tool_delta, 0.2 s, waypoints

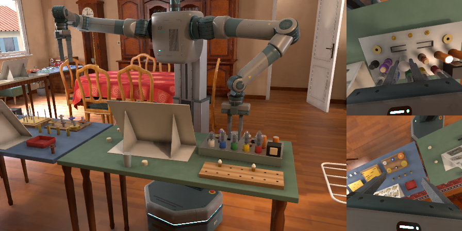R -632 157 1681, 0 100 0, 64 0 -77, 128. L 288 507 1290, 0 100 0, 92 0 -38, 36. Base. Camera 1394, -1 29 96, 100 2 0

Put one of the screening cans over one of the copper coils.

R500501500500500500500 L500499501500500500524 B500500500
